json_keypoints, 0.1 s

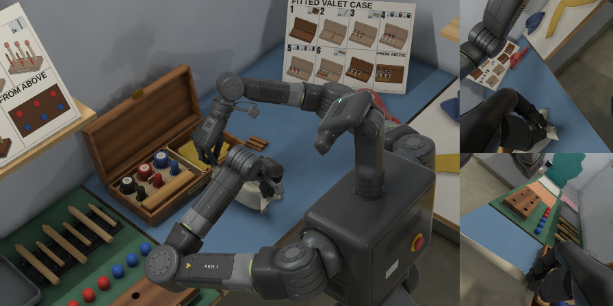R 533 -10 148, -1 0 -100, 0 100 0, 0, tips 15 41 124, 24 47 125, 6 48 126, -10 43 56, -22 42 51. L 339 -19 148, 15 0 -99, 0 100 0, 0, tips 16 -36 125, 25 -48 125, 7 -48 126, -10 -43 56, -22 -42 51. Base. Camera -484 926 1496, 51 -51 -69, -73 -68 -5
{"right": {"points": [534.4, -9.3, 267.8, 533.4, -19.6, 147.9, 533.4, 0.4, 147.8], "thumb": [14.7, 40.6, 124.4], "index": [24.4, 46.6, 124.5], "middle": [6.3, 48.3, 126.1], "ring": [-10.1, 43.2, 55.8], "little": [-21.7, 41.6, 51.1]}, "left": {"points": [321.0, -20.0, 266.9, 338.7, -9.5, 148.2, 338.7, -29.5, 148.1], "thumb": [15.9, -36.2, 125.3], "index": [25.1, -48.3, 125.1], "middle": [7.2, -48.4, 126.4], "ring": [-10.4, -42.8, 55.9], "little": [-21.9, -41.6, 51.1]}, "base": [0.0, 0.0, 0.000]}

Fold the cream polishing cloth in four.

{"right": {"points": [533.9, 9.0, 250.7, 533.4, -1.0, 130.7, 533.3, 19.0, 130.7], "thumb": [18.1, 69.3, 110.4], "index": [18.3, 34.1, 118.0], "middle": [4.5, 32.9, 116.4], "ring": [-10.2, 43.5, 55.6], "little": [-21.3, 41.6, 51.2]}, "left": {"points": [321.9, -1.6, 250.1, 338.4, 9.0, 131.3, 338.4, -11.0, 131.2], "thumb": [18.3, -68.4, 111.1], "index": [18.7, -34.0, 118.0], "middle": [4.1, -33.1, 117.3], "ring": [-10.6, -43.1, 55.7], "little": [-21.4, -41.6, 51.2]}}
